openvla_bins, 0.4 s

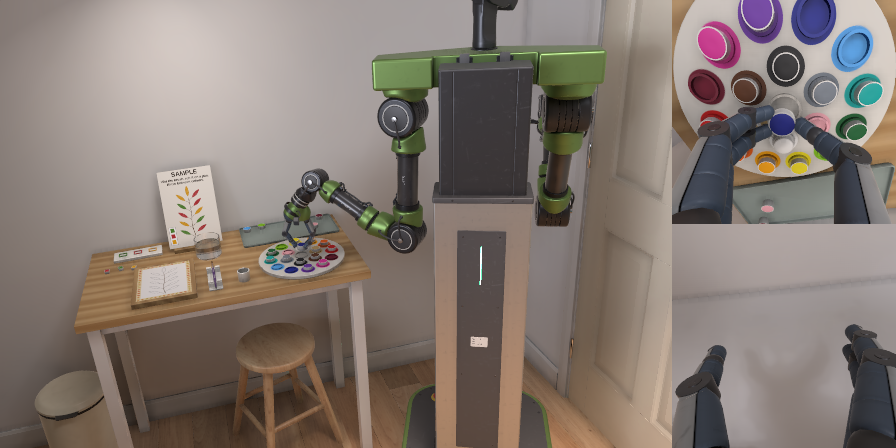R 744 -378 2213, 21 -29 93, -5 -96 -28, 126, tips 0 -75 146, 12 74 147, -12 74 147. L -121 65 2093, 7 91 40, -99 4 10, 21, tips 0 19 144, 12 -19 146, -12 -20 146. Base. Camera 1746, -7 -91 -40

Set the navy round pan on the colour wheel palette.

128 128 128 128 128 128 255 128 128 128 128 128 128 128 128 128 111 154 77 125 100 116 14 128 128 128 128 128 128 128 128 128 128 128 128
